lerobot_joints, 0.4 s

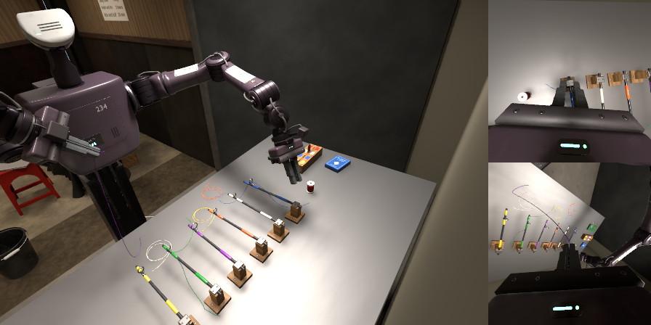R joints 127 62 -87 115 -68 50 -44, 400 -101 1248, 0 66 -75, -54 63 55, 1. L joints 109 53 -117 76 -51 11 109, 674 344 1005, 47 -16 -87, -18 -98 8, 14. Torso joints 728. Base. Camera 1033 -230 1545, -59 58 -57, 74 67 -9
{"right_j1.pos": 126.8, "right_j2.pos": 61.6, "right_j3.pos": -87.3, "right_j4.pos": 115.3, "right_j5.pos": -68.1, "right_j6.pos": 49.6, "right_j7.pos": -43.6, "right_grip.pos": 1, "left_j1.pos": 108.8, "left_j2.pos": 52.6, "left_j3.pos": -116.7, "left_j4.pos": 75.7, "left_j5.pos": -51.4, "left_j6.pos": 10.5, "left_j7.pos": 108.9, "left_grip.pos": 13, "t1.pos": 728.3, "forward.pos": 0.0, "left.pos": 0.0, "turn_left.pos": 0.0}

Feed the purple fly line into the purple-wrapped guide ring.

{"right_j1.pos": 123.9, "right_j2.pos": 43.3, "right_j3.pos": -85.1, "right_j4.pos": 112.0, "right_j5.pos": -60.4, "right_j6.pos": 38.6, "right_j7.pos": -18.2, "right_grip.pos": 3, "left_j1.pos": 108.8, "left_j2.pos": 50.2, "left_j3.pos": -114.9, "left_j4.pos": 81.1, "left_j5.pos": -54.9, "left_j6.pos": 16.9, "left_j7.pos": 118.9, "left_grip.pos": 13, "t1.pos": 728.0, "forward.pos": 0.1, "left.pos": -0.1, "turn_left.pos": 0.0}
